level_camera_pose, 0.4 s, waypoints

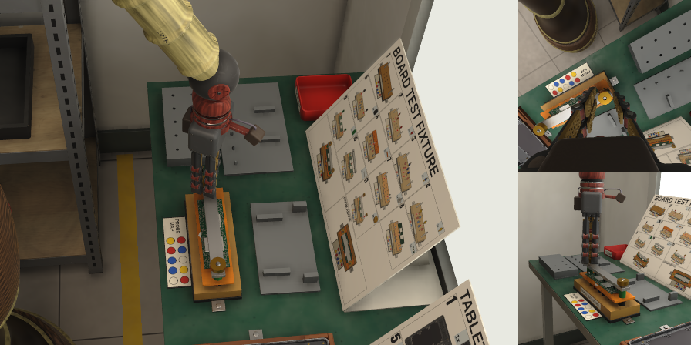R -7 1278 939, -1 100 0, 32 0 95, 35. Camera 1386, 5 80 60, 100 -7 0
R498819485499600500532500595035

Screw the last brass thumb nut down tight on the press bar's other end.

R498819485499600500532500595000
